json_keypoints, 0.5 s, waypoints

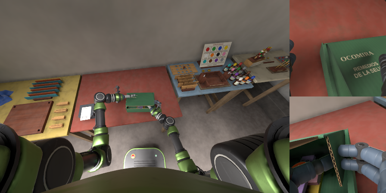R 530 -81 106, 95 11 -28, 6 -98 -17, 0, tips 0 -7 126, 12 9 129, -12 11 130. L 584 145 140, 65 -37 -66, -32 -92 21, 126, tips 0 75 146, 12 -74 147, -12 -74 147. Base. Camera 100 -1 881, 52 -1 -85, -2 -100 0
{"right": {"points": [415.2, -93.6, 139.7, 529.0, -71.0, 107.4, 530.2, -90.6, 104.1], "thumb": [0.0, -6.9, 126.4], "index": [11.5, 8.8, 129.4], "middle": [-11.5, 10.7, 130.3]}, "left": {"points": [505.7, 189.3, 219.5, 560.7, 77.0, 155.5, 607.2, 212.1, 125.1], "thumb": [0.0, 75.1, 145.9], "index": [11.5, -74.0, 146.7], "middle": [-11.5, -73.8, 146.8]}, "base": [0.0, 0.0, 0.000]}

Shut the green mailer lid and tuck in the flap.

{"right": {"points": [416.0, -93.9, 139.0, 529.6, -70.8, 106.7, 530.9, -90.5, 103.3], "thumb": [0.0, -0.6, 122.6], "index": [11.5, 3.9, 126.6], "middle": [-11.5, 3.9, 126.5]}, "left": {"points": [566.2, 132.0, 234.9, 571.3, 15.1, 157.1, 637.3, 138.1, 113.9], "thumb": [0.0, 74.1, 146.1], "index": [11.5, -73.1, 146.8], "middle": [-11.5, -74.3, 147.0]}, "base": [0.1, 0.0, 0.000]}
